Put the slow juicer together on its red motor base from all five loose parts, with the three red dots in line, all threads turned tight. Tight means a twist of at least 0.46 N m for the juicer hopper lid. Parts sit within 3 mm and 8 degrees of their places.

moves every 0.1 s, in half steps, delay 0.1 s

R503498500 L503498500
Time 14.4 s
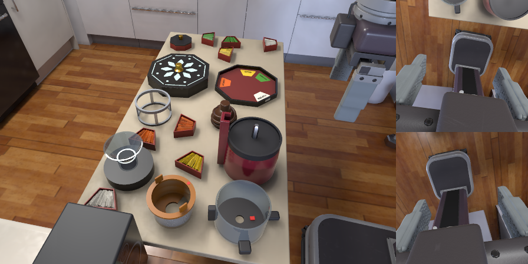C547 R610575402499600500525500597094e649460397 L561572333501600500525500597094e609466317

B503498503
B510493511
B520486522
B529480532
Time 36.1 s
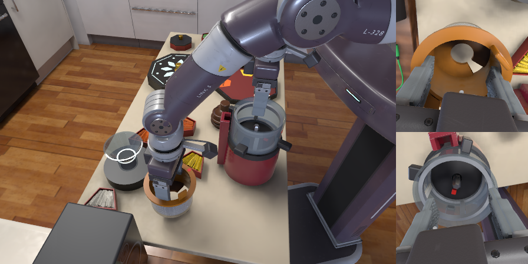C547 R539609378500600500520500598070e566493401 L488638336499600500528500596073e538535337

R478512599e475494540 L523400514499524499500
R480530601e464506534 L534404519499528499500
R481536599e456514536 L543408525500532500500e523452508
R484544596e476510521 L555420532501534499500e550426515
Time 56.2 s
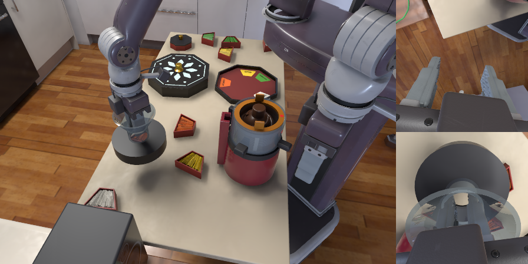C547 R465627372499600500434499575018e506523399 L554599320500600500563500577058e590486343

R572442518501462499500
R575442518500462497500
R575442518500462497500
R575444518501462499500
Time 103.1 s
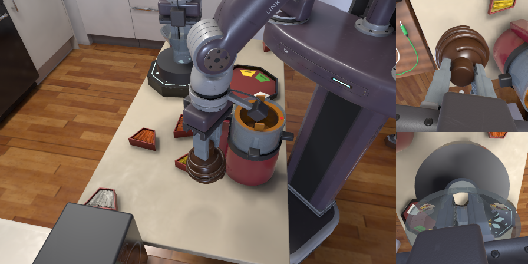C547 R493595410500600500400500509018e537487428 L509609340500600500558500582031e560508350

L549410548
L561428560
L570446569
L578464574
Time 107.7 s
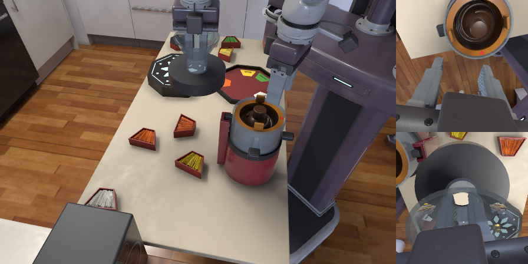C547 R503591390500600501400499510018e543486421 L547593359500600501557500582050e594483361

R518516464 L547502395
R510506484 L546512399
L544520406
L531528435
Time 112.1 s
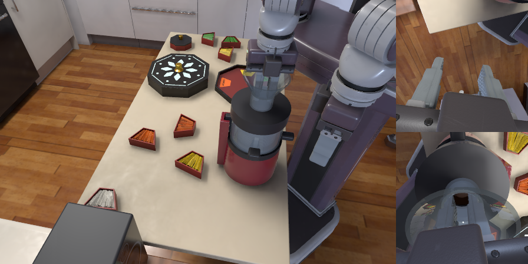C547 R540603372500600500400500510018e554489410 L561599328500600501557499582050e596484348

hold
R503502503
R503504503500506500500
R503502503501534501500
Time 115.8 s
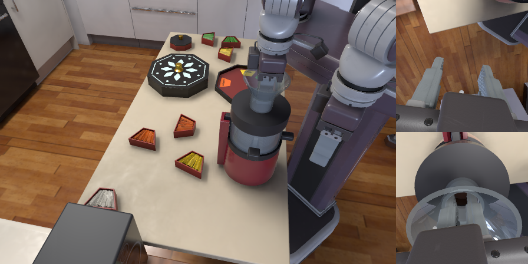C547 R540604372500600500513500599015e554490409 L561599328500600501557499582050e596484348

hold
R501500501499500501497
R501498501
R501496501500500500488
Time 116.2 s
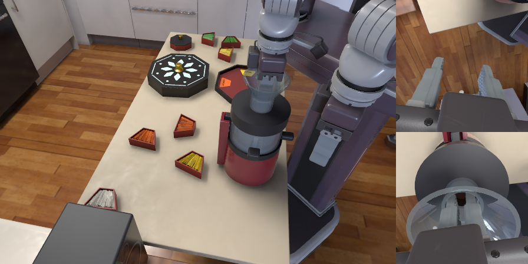C547 R540604373500600500513500599012e554489410 L561599328500600501557499582050e596484348

R501496501
R501492501
R501474501
R501456501
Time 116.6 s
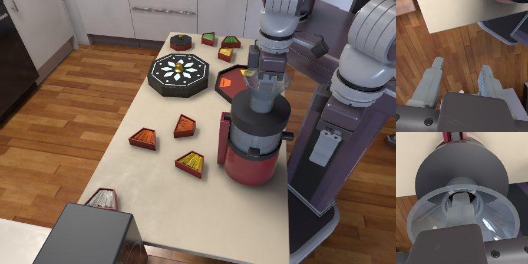C547 R540602373500600500513500599000e555488412 L561599328500600501557499582050e596484348

R501436501
R499420504
R486414523
R472422546500500500540e515464562 Le501500501
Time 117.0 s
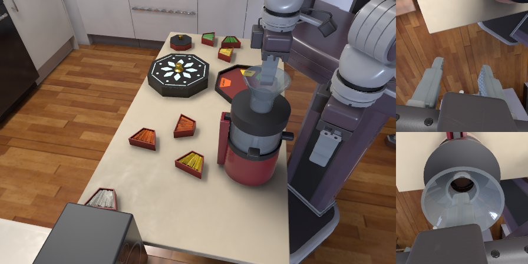C547 R540588373499600499513501599000e558483423 L561599328500600501557499582050e596484348

R457450567500500500540
R450478577501500499540
R457494567503500500540
R471498547501500501540
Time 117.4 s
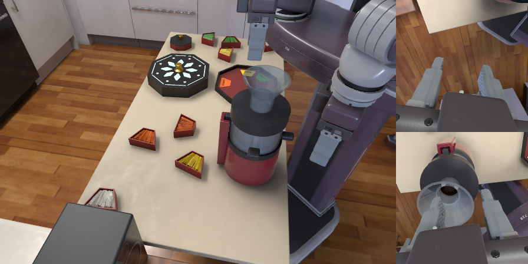C547 R532579385500600499513501599052e560479432 L561599329500600501557499582050e596484348

R485500524501500501514
hold
hold
hold
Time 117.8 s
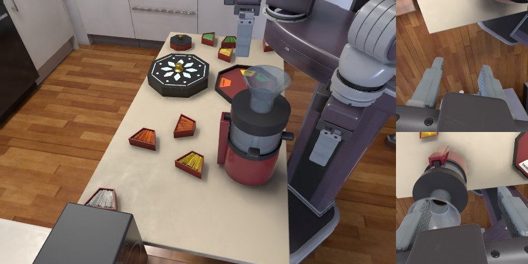C547 R528579391500600499513501599093e561479434 L561599328500600501557499582050e596484349

hold
hold
R501498501
hold
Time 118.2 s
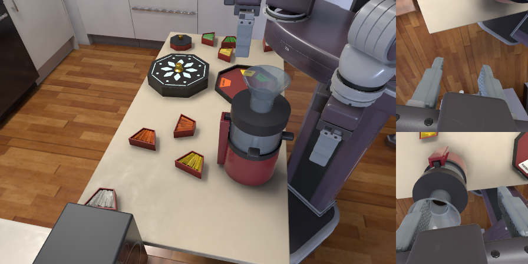C547 R528579391500600500513500599093e561479434 L561599328500600501557499582050e596484349

hold
hold
hold
hold
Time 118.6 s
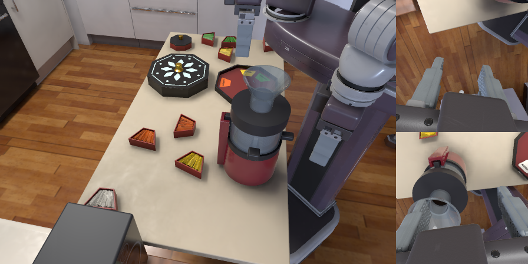C547 R528579391500600500513500599093e561479434 L561599328500600501557499582050e596484349

done
